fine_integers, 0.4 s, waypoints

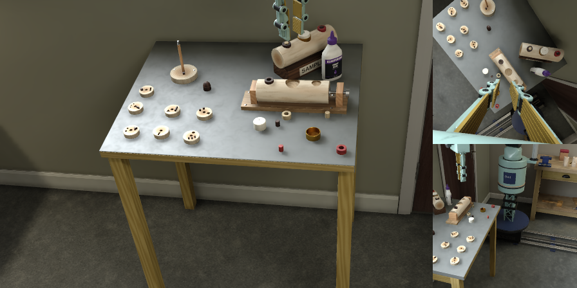R 827 -185 275, 2 -1 -100, -70 -71 -1, 32. Camera 636 1213 1109, 23 -72 -65, -97 -20 -12
82691,-18514,27466,29085,-11870,300,3218

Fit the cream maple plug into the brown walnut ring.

75694,-15735,21334,27245,-15594,25,3217
